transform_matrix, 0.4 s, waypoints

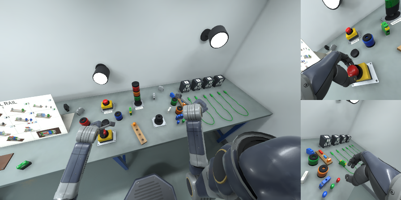R 424 -381 1012, 31 -15 -94, 36 -90 26, 28, tips 15 26 124, 24 68 125, 7 69 125, -10 40 66, -21 39 59. L 468 208 895, 0 0 -100, -97 -24 0, 33, tips 14 -22 124, 23 -70 125, 6 -70 125, -10 -43 56, -22 -42 51. Base. Camera 109 -20 1518, 66 -17 -73, -25 -97 0
right matrix: 0.881 0.360 0.307 0.424 0.419 -0.895 -0.151 -0.381 0.221 0.262 -0.939 1.012; gripper: 0.028; thumb: 0.015 0.026 0.124; index: 0.024 0.068 0.125; middle: 0.007 0.069 0.125; ring: -0.010 0.040 0.066; little: -0.021 0.039 0.059
left matrix: 0.244 -0.970 0.003 0.468 -0.970 -0.244 0.003 0.208 -0.002 -0.003 -1.000 0.895; gripper: 0.033; thumb: 0.014 -0.022 0.124; index: 0.023 -0.070 0.125; middle: 0.006 -0.070 0.125; ring: -0.010 -0.043 0.056; little: -0.022 -0.042 0.051
base: 0.000 0.000 0.000

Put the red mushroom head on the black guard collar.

right matrix: 0.881 0.360 0.307 0.424 0.419 -0.895 -0.152 -0.380 0.220 0.263 -0.939 1.012; gripper: 0.027; index: 0.023 0.068 0.125; little: -0.021 0.039 0.060
left matrix: -0.039 -0.999 0.000 0.468 -0.999 0.039 -0.004 0.208 0.004 0.000 -1.000 0.894; gripper: 0.018; thumb: 0.016 -0.045 0.118; index: 0.022 -0.057 0.122; middle: 0.006 -0.059 0.122; little: -0.021 -0.041 0.052
